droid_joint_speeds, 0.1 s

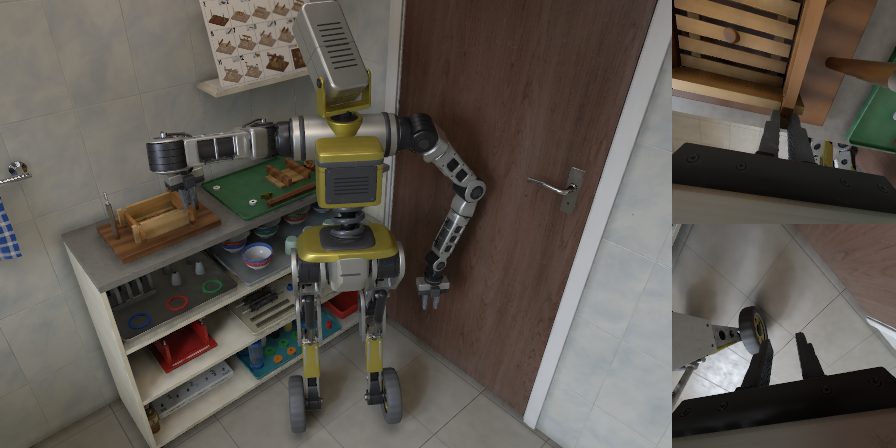R joints 16 45 -112 69 0 -23 106, 80 -331 466, 0 0 -100, 0 -100 0, 30. L joints 74 134 -92 132 89 -72 32, 137 480 922, 0 0 -100, 57 -82 0, 11. Torso joints 412. Base. Camera -1273 161 1743, 83 -9 -55, -11 -99 0

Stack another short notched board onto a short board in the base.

[0.00, 0.00, 0.00, 0.00, 0.00, 0.00, 0.00, 0.73, 0.00, 0.00, 0.01, 0.01, 0.00, 0.00, 0.00, 0.80, 0.000, 0.000, 0.000, 0.00]
